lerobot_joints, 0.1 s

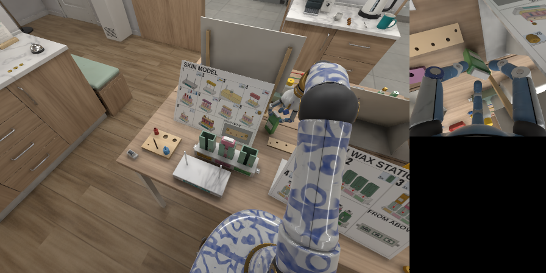R joints -18 47 -23 72 35 64 -62, 641 105 130, 6 24 -97, 67 71 22, 45, tips 0 -29 146, 27 16 146, -26 16 146. Torso joints 578. Base. Camera 7 181 732, 53 24 -81, 41 -91 0
{"j1.pos": -18.0, "j2.pos": 47.2, "j3.pos": -23.5, "j4.pos": 72.0, "j5.pos": 35.0, "j6.pos": 63.9, "j7.pos": -61.7, "grip.pos": 31, "thumb_x.pos": 0.0, "thumb_y.pos": -28.8, "thumb_z.pos": 146.4, "index_x.pos": 27.2, "index_y.pos": 16.0, "index_z.pos": 146.2, "middle_x.pos": -26.3, "middle_y.pos": 15.6, "middle_z.pos": 146.3, "t1.pos": 577.8, "forward.pos": 0.0, "left.pos": 0.0, "turn_left.pos": 0.0}

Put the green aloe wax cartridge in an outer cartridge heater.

{"j1.pos": -17.8, "j2.pos": 48.0, "j3.pos": -23.0, "j4.pos": 72.7, "j5.pos": 35.2, "j6.pos": 62.4, "j7.pos": -62.2, "grip.pos": 26, "thumb_x.pos": 0.0, "thumb_y.pos": -24.3, "thumb_z.pos": 146.4, "index_x.pos": 24.3, "index_y.pos": 14.0, "index_z.pos": 146.1, "middle_x.pos": -22.3, "middle_y.pos": 13.6, "middle_z.pos": 146.3, "t1.pos": 577.8, "forward.pos": 0.0, "left.pos": -0.2, "turn_left.pos": 0.0}
